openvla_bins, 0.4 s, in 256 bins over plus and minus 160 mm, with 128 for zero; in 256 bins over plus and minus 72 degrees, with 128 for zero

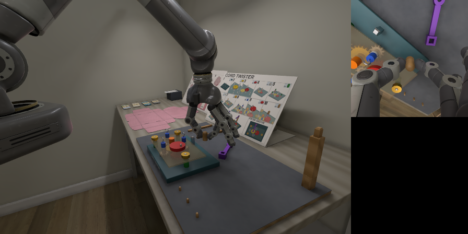R 103 56 627, 9 94 32, 87 8 -48, 13, tips 0 -18 176, 30 100 174, 0 18 178, -30 98 175. Base. Camera 374, -8 -95 -32

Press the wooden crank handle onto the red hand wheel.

72 124 111 128 130 129 0 128 128 128 128 124 130 128 128 128 128 127 129 128 128 128
